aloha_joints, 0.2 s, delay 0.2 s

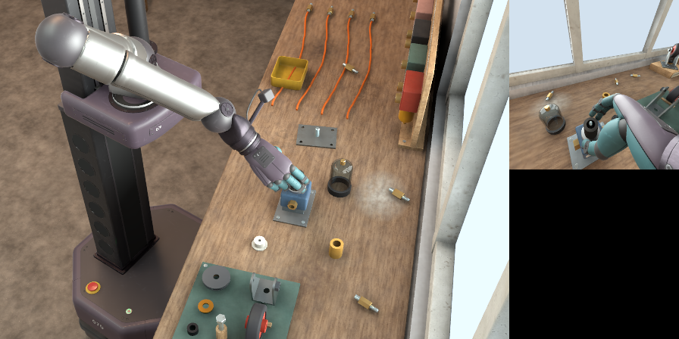R joints 70 49 72 126 54 -20 -50, 526 10 104, 21 53 -82, 93 -38 0, 44, tips 15 17 125, 24 76 126, 6 77 125, -10 40 66, -22 39 59. Torso joints 682. Base. Camera 1037 -911 1179, -39 58 -71, 82 57 1
[1.227, 0.853, 1.252, 2.193, 0.939, -0.347, -0.881, 0.46, 0.015, 0.017, 0.125, 0.024, 0.076, 0.126, 0.006, 0.077, 0.125, -0.010, 0.040, 0.066, -0.022, 0.039, 0.059, 0.682, 0.000, 0.000, 0.000]

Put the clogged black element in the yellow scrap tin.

[1.227, 0.852, 1.252, 2.193, 0.939, -0.346, -0.882, 0.23, 0.015, 0.028, 0.124, 0.024, 0.065, 0.125, 0.006, 0.065, 0.125, -0.010, 0.040, 0.066, -0.021, 0.039, 0.058, 0.682, 0.000, 0.000, 0.000]
